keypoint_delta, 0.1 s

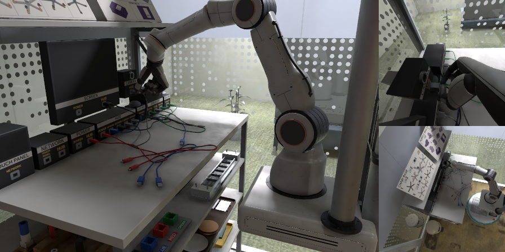R -225 273 1354, -63 77 12, 51 29 81, 0, tips 22 61 154, 27 81 157, 9 64 89, -15 61 79, -31 59 72. Base. Camera 415, 0 30 95, 100 1 0

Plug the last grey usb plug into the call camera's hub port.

R492498502499499499499499499t504512494i502486492m500500500r500501500l501499501 B500500500
